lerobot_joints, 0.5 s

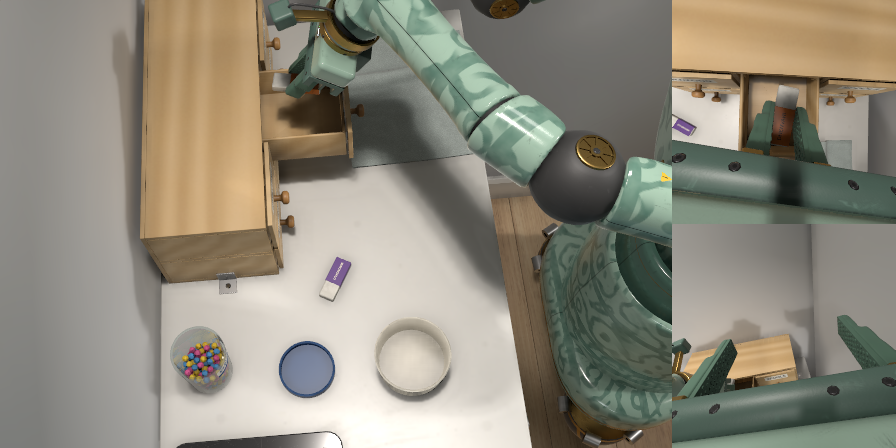R joints 70 1 5 131 56 -146 -129, 553 -285 421, 97 -8 -21, -7 -100 6, 110. L joints 112 -13 -96 48 -126 86 29, 657 -107 202, 50 -9 -86, -17 -98 0, 21. Torso joints 257. Camera 617 507 1119, 1 -41 -91, -100 8 -4
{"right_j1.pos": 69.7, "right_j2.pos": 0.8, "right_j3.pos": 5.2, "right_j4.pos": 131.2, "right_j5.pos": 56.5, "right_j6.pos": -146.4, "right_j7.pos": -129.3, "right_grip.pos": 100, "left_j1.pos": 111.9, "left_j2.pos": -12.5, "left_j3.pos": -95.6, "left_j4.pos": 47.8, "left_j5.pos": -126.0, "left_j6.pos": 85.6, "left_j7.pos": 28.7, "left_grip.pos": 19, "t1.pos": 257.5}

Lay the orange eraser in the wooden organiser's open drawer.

{"right_j1.pos": 69.7, "right_j2.pos": 0.7, "right_j3.pos": 5.2, "right_j4.pos": 131.3, "right_j5.pos": 56.5, "right_j6.pos": -146.4, "right_j7.pos": -129.2, "right_grip.pos": 100, "left_j1.pos": 104.9, "left_j2.pos": -12.3, "left_j3.pos": -98.2, "left_j4.pos": 48.9, "left_j5.pos": -129.2, "left_j6.pos": 79.6, "left_j7.pos": 34.1, "left_grip.pos": 14, "t1.pos": 257.5}
